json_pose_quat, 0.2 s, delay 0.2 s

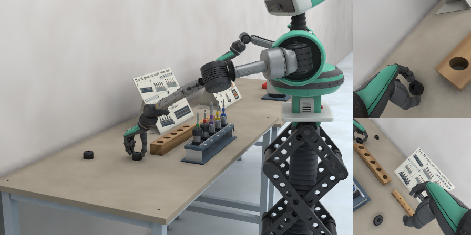R 357 -421 1061, 0 1 -100, 100 9 0, 58, tips 15 10 124, 24 83 125, 6 83 125, -10 40 66, -22 40 59. L 645 121 829, 0 1 -100, -90 43 0, 46, tips 15 -16 124, 24 -76 125, 6 -77 126, -10 -40 66, -21 -39 60. Base. Camera 87 2038 1473, 19 -95 -24, -98 -20 0
{"right": {"position": [0.357, -0.421, 1.061], "rotation": [0.004, -0.674, -0.739, -0.001], "gripper": 0.058, "thumb": [0.015, 0.010, 0.124], "index": [0.024, 0.083, 0.125], "middle": [0.006, 0.083, 0.125], "ring": [-0.010, 0.040, 0.066], "little": [-0.022, 0.040, 0.059]}, "left": {"position": [0.645, 0.121, 0.829], "rotation": [0.000, -0.533, 0.846, 0.003], "gripper": 0.046, "thumb": [0.015, -0.016, 0.124], "index": [0.024, -0.076, 0.125], "middle": [0.006, -0.077, 0.126], "ring": [-0.010, -0.040, 0.066], "little": [-0.021, -0.039, 0.060]}, "base": [0.000, 0.000, 0.000]}

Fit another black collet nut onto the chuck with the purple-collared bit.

{"right": {"little": [-0.021, 0.040, 0.059]}, "left": {"position": [0.645, 0.121, 0.826], "rotation": [0.002, -0.533, 0.846, 0.002], "gripper": 0.023, "thumb": [0.015, -0.021, 0.124], "index": [0.024, -0.070, 0.125], "middle": [0.006, -0.070, 0.126], "little": [-0.021, -0.039, 0.059]}}
